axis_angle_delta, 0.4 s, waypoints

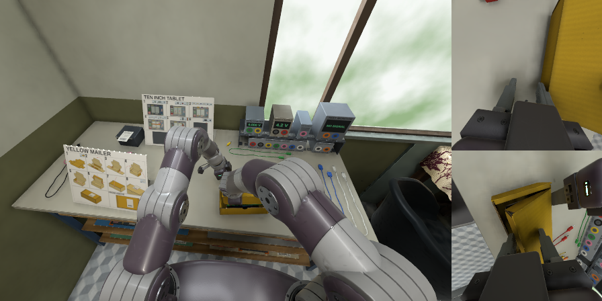R 423 -3 107, 35 -12 -93, 94 8 34, 48. L 547 46 46, 5 -35 -94, -100 -9 -2, 43. Base. Camera 23 9 797, 69 7 -72, 10 -100 0

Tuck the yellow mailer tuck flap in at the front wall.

right position: -0.7 -0.1 -1.3; rotation: 0.04 -1.00 -0.01 8.8; gripper: 4.7
left position: -0.3 0.0 -0.1; rotation: 0.58 0.77 0.25 0.3; gripper: 4.4
base: 0.0 0.0 0.0
